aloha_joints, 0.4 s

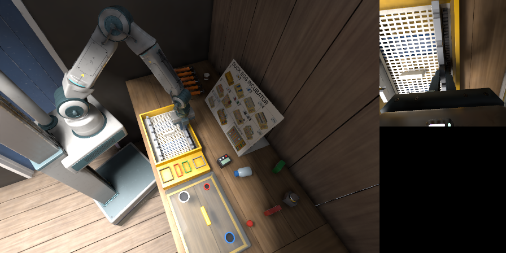R joints 18 41 -31 115 37 34 40, 395 -313 64, 0 0 -100, 91 -42 0, 11. Torso joints 545. Base. Camera 24 -708 881, 40 38 -83, 69 -73 0
[0.323, 0.717, -0.535, 2.003, 0.642, 0.589, 0.707, 0.10, 0.545, 0.000, 0.000, 0.000]

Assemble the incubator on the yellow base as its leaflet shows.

[0.323, 0.716, -0.535, 2.004, 0.643, 0.588, 0.706, 0.24, 0.545, 0.000, 0.000, 0.000]
